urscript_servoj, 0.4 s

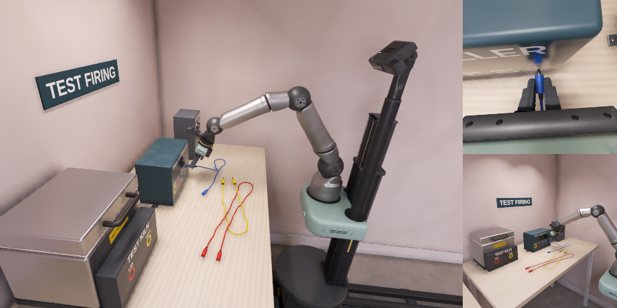R joints -15 29 -10 90 3 35 4, 682 79 69, 44 1 -90, 2 -100 0, 12. Torso joints 393. Base. Camera 424 1134 658, 7 -90 -44, -99 -10 6
servoj([-0.2705, 0.5023, -0.1783, 1.5741, 0.0603, 0.6150, 0.0764])
rq_move(227)
set_torso([0.393])
set_base([0.000, 0.000, 0.0000])

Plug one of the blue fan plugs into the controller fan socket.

servoj([-0.2620, 0.5322, -0.1740, 1.5261, 0.0649, 0.6335, 0.0723])
rq_move(255)
